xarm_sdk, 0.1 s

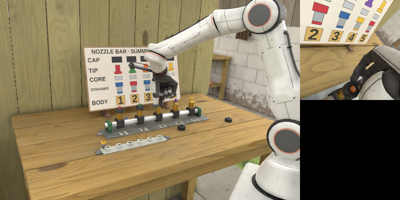R 617 -208 91, -1 -2 -100, 20 -98 2, 21, tips 23 36 154, 24 96 156, 9 62 96, -14 60 84, -31 57 76. Base. Camera 77 825 467, 48 -83 -29, -86 -51 5
arm.set_servo_cartesian([616.7, -207.9, 91.1, 178.8, 1.0, 11.6])
arm.set_gripper_position(134)
arm.move_thumb(23.1, 36.3, 154.4)
arm.move_index(24.2, 95.8, 156.1)
arm.move_middle(9.2, 62.2, 96.0)
arm.move_ring(-14.5, 59.5, 83.5)
arm.move_little(-30.8, 56.6, 76.0)
base.move(0.0, 0.0, 0.0)

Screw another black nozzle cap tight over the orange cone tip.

arm.set_servo_cartesian([617.6, -208.8, 92.3, 178.3, 0.1, 32.1])
arm.set_gripper_position(130)
arm.move_thumb(24.1, 36.4, 154.4)
arm.move_index(24.3, 95.9, 156.0)
arm.move_middle(9.2, 62.2, 104.0)
arm.move_ring(-14.5, 59.5, 89.5)
arm.move_little(-30.5, 56.3, 80.6)
base.move(0.0, -0.1, 0.0)
